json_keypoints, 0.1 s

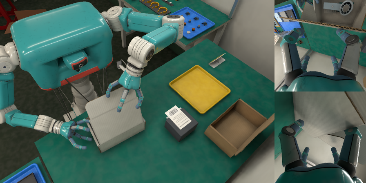R 438 -96 91, 67 73 -12, 10 8 99, 106, tips 0 -59 123, 60 0 123, 0 60 123, -60 0 123. L 488 72 312, 13 -45 -88, -68 60 -41, 105, tips 0 59 123, 59 0 123, 0 -59 124, -59 0 123. Base. Camera 869 -97 941, -50 30 -81, 52 86 0
{"right": {"points": [357.4, -183.0, 106.3, 431.9, -100.3, 29.1, 444.6, -90.8, 153.6], "thumb": [0.0, -59.3, 123.3], "index": [60.0, 0.0, 122.5], "middle": [0.0, 59.7, 123.0], "ring": [-59.7, 0.0, 123.1]}, "left": {"points": [471.6, 126.1, 417.7, 445.3, 109.6, 286.1, 530.2, 34.3, 337.5], "thumb": [0.0, 59.0, 123.1], "index": [59.0, 0.0, 123.4], "middle": [0.0, -58.9, 123.5], "ring": [-59.0, 0.0, 123.1]}, "base": [0.0, 0.0, 0.000]}

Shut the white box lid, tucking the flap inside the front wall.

{"right": {"points": [357.4, -183.7, 102.4, 432.6, -102.0, 25.0, 444.0, -90.8, 149.5], "thumb": [0.0, -59.4, 122.5], "index": [59.5, 0.0, 123.4], "middle": [0.0, 59.1, 122.8], "ring": [-59.0, 0.0, 122.9]}, "left": {"points": [428.8, 91.2, 400.7, 403.3, 99.8, 268.0, 488.5, 15.4, 305.6], "thumb": [0.0, 59.8, 123.0], "index": [58.7, 0.0, 123.3], "middle": [0.0, -58.7, 123.4], "ring": [-58.8, 0.0, 123.0]}, "base": [0.1, 0.0, 0.000]}
